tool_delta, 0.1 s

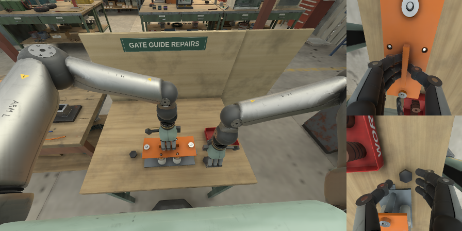R 182 615 243, -1 100 5, 5 5 -100, 51, tips 0 -35 145, 23 33 146, 0 33 147, -23 32 146. L -23 566 284, 0 100 -10, -4 10 99, 6, tips 0 14 144, 23 -10 146, 0 -10 147, -23 -10 147. Base. Camera 1523, 0 77 64, 100 0 0

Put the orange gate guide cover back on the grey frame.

R500500500500500500501t500500500i500500500m500500500r500500500 L500501505500500500494t500477488i500513494m500514494r500513494 B500500500
